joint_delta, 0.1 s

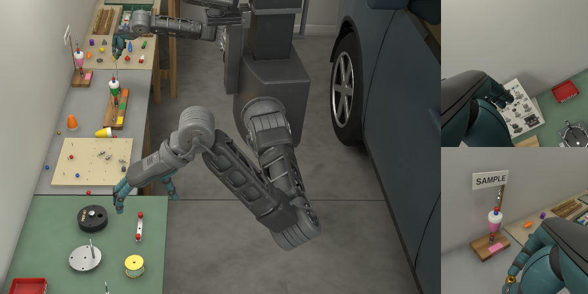R joints -21 63 29 101 39 -69 74, 478 -653 215, 31 14 -94, 39 -92 -1, 3, tips 15 34 124, 16 58 126, 6 44 70, -10 41 61. L joints -9 85 60 104 90 -104 10, 382 529 552, 0 0 -100, -100 0 0, 96, tips 15 12 123, 21 -106 124, 4 -106 125, -13 -107 122. Torso joints 454. Base. Camera 375 1339 1389, -14 -75 -65, -99 15 4

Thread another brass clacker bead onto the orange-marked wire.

R509502481494495509509497t501503499i500496499m500500500r500500500 B500500500
